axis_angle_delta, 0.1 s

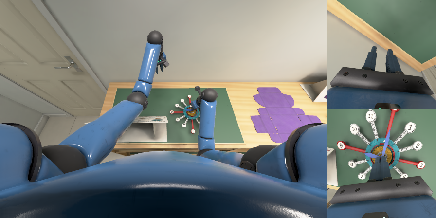R 464 -213 114, 20 8 -98, 39 -92 0, 3. L 680 30 258, 15 -5 -99, -41 91 -10, 28. Base. Head 0 62. Camera 94 0 789, 47 0 -88, 0 -100 0

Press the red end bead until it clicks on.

right position: 0.0 0.0 -0.3; gripper: 0.7
left position: 0.1 0.0 -0.1
base: 0.0 0.0 0.0
